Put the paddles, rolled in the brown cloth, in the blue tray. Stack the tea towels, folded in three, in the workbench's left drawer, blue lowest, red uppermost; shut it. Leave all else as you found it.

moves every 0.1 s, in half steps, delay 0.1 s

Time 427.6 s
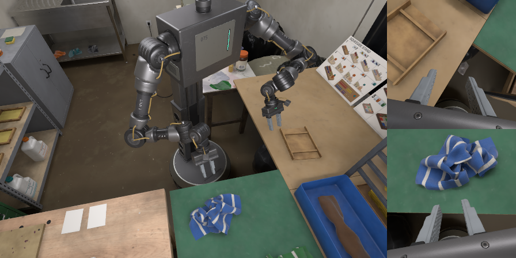C551 R510719361519588455408500462034e427689399 L601718425521583448413491451050e639660495

L445476447483510502500e466552515
L454470448483508500500e463554520
L463466450483506500500e458554526
L476464455484502498500e455554531
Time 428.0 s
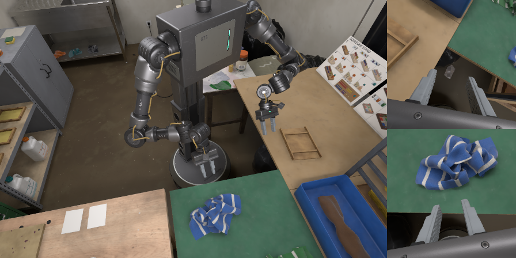C551 R510719361519588455408500462034e428689399 L591714415517577439411485457050e633668497

L493464462486498495500e452552531
L509468472490496493500e448550533
L523472482495492494500e447546535
L536480495499490494500e451542533
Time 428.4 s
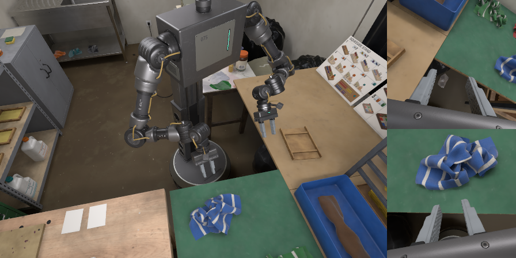C551 R510719361519588455408500462034e428689399 L589708406520571432411485458050e618683506

L547490507503488492500e451536536
L552500521508488493500e454530538
L552508531511488496500e458524536
L553514537512488497500
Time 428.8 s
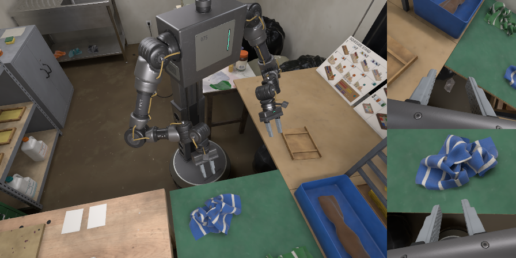C551 R510719361519588455408500462034e428689399 L599707409528573437414490450050e605692514

L549522544514488498500
L544522548514490498500e480508530
L538524546513492500500e484504528
L531522543512494501500e483504522
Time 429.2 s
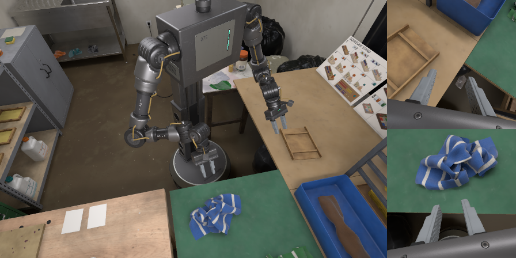C551 R510719361519588455408500462034e427689399 L607712417533578446417496444050e597695520

L523520537512494501500e488502519
L514514528e495500514
L510508517506498499500e500498510
L504504508e502498504
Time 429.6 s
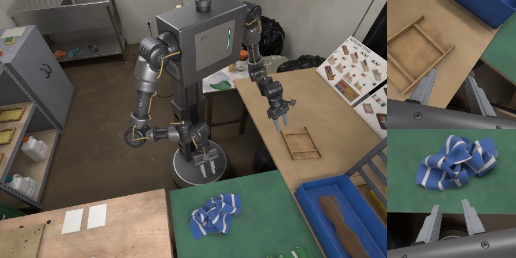C551 R510719361519588455408500462034e428689399 L612716425533582453420499441050e593696524

Le504498501
L503500500
hold
hold
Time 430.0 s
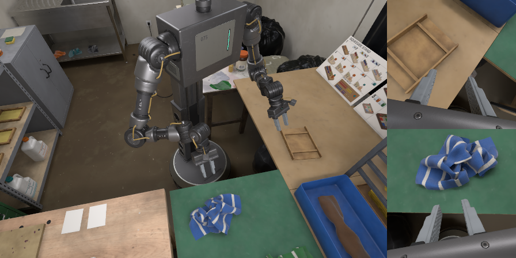C551 R510719361519588455408500462034e428689399 L613717426534583455420500440050e592696524

B499500503
B498500510
B496500520
L500500503 B494500530
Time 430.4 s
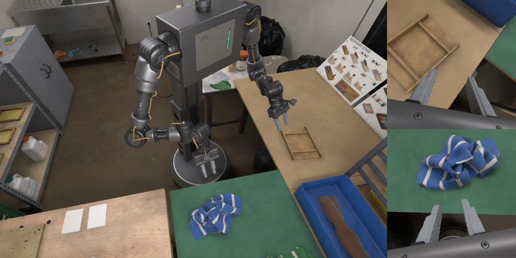C551 R512719361519588456408500460034e428689399 L613716428534583455421500439050e592696526

B491500538
B490500545
R500498503 B489500552
R501500501 B487499560
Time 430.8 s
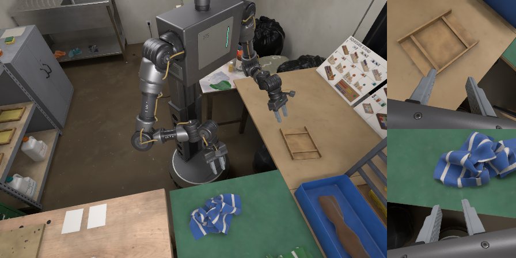C551 R524719366524588458413500450034e437689394 L617717444539583460428500430050e584696539

L501500501 B486499566
R501500502 B485499570
B485499575
L498498501500498500500 B484499578
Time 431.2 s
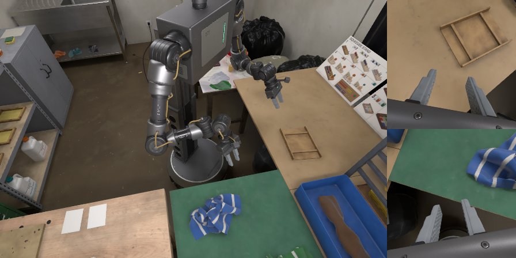C551 R544719378532588464425500434034e453689387 L620717473547583468444500417050e568696559

B484499579
L500500500 B483499581
B484499580
B485499577
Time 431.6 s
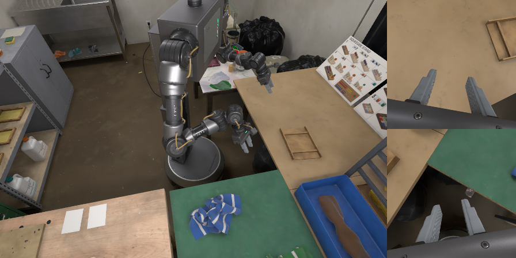C551 R564719398540588473443500418034e474689385 L615716508553583481466500406050e545696580

B486499573
B486499569
B487499565
B489499556
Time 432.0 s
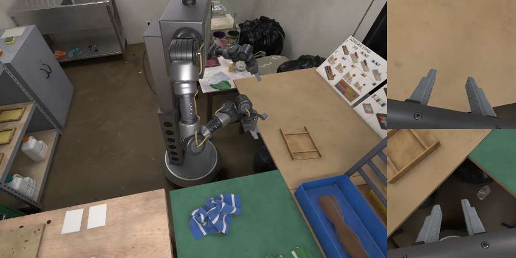C551 R580719422545588483465500406034e497689387 L601717541556583495490500400050e513696595

B490499549
R500500498 B492499542
L502500498 B494499533
B496499524
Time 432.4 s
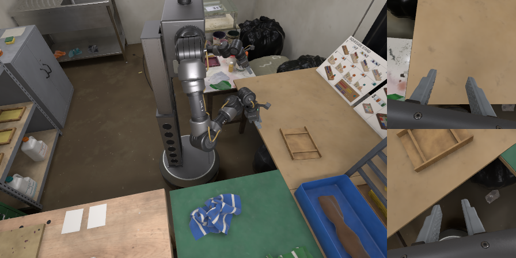C551 R585719435547588489478500403034e506689390 L591716557556583502503500400050e500696598

L502500498500502500500 B497499515
R500500498 B498499506
L500500498 B494499502
B486499500
